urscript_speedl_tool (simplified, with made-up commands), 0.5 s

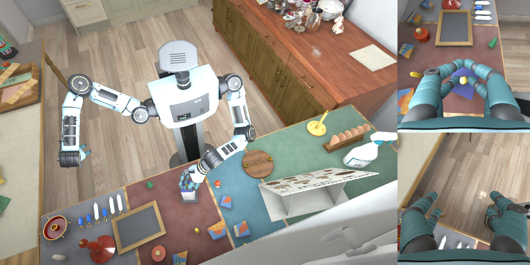R -661 971 522, -41 77 49, 75 -1 66, 92, tips 19 -54 131, 19 54 131, -19 54 131, -19 -54 131. L -141 1061 390, -66 70 -27, -38 0 93, 0, tips 19 7 130, 19 -7 130, -19 -15 131, -19 15 131. Base. Camera 1233, -6 84 54, 100 7 0

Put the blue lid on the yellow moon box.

right: speedl(in_tool([0.000, 0.000, 0.000, 0.00, 0.00, 0.00]), a=5)
right: rq_move(44)
right: set_thumb([0.000, 0.000, 0.000])
right: set_index([0.000, 0.000, 0.000])
right: set_middle([0.000, 0.000, 0.000])
right: set_ring([0.000, 0.000, 0.000])
left: speedl(in_tool([0.000, 0.000, 0.000, 0.00, 0.00, 0.00]), a=5)
left: rq_move(183)
left: set_thumb([0.000, 0.044, 0.002])
left: set_index([0.000, -0.048, 0.004])
left: set_middle([0.000, -0.040, 0.004])
left: set_ring([0.000, 0.040, 0.004])
set_base([0.000, 0.000, 0.000])
